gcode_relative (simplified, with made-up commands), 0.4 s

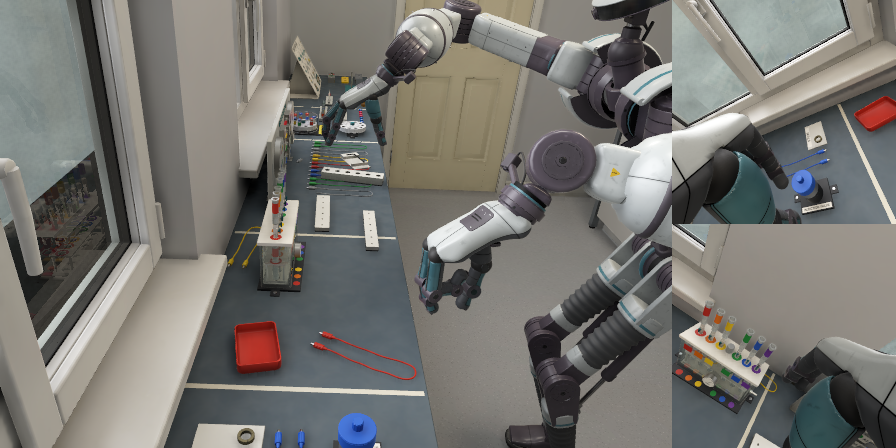R 716 -49 315, 0 -1 -100, 99 11 0, 119, tips 21 -14 152, 34 128 154, 9 130 155. L 525 626 307, 0 1 -100, -93 -38 0, 15, tips 22 -34 153, 23 -83 155, 9 -54 93. Base. Camera 643 1279 777, 8 -88 -48, -99 -11 4

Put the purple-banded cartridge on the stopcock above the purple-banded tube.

M2
